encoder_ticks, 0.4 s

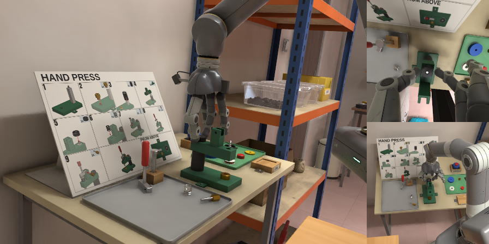R joints 14 17 5 117 -16 54 94, 513 -80 127, 0 0 -100, -45 -89 0, 34, tips 0 -31 176, 30 100 175, 0 27 178, -30 96 176. Torso joints 705. Camera 508 816 343, 6 -98 -21, -99 -8 9
2209,2241,2102,3382,1862,2658,3121,34,0,-31,176,30,100,175,0,27,178,-30,96,176,705

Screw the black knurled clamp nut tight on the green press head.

2268,2243,2168,3382,1838,2657,2702,15,0,-26,176,30,124,157,0,22,178,-30,125,157,705
